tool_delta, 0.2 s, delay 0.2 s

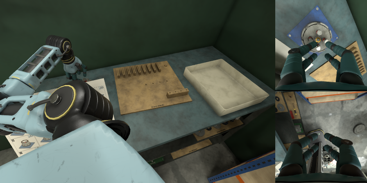R 462 366 -100, 0 100 0, 25 0 -97, 15, tips 19 -16 131, 19 15 131, -19 16 131, -19 -16 131. L -319 480 532, -3 97 23, 38 -21 90, 20, tips 19 18 131, 19 -18 131, -19 -18 131, -19 18 131. Base. Head 58 49. Camera 640, 0 75 66, 100 0 0

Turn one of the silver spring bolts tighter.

R500500500t500500500i500500500r500500500 L493505505493488431501t500499500i500501500m500500500r500499500 B500500500 E499500
